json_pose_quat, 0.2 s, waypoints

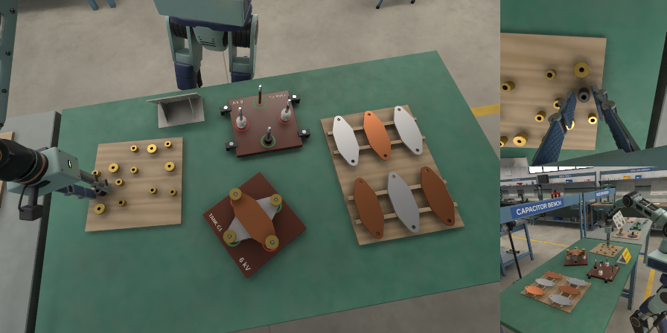R 650 -103 34, 0 0 -100, 58 -82 0, 34. Base. Camera 687 334 602, -31 -10 -94, -22 97 -3
{"arm": {"position": [0.650, -0.103, 0.034], "rotation": [0.000, 0.953, 0.304, -0.001], "gripper": 0.034}, "base": [0.000, 0.000, 0.000]}

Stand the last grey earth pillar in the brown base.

{"arm": {"rotation": [0.001, 0.953, 0.303, -0.001], "gripper": 0.000}}
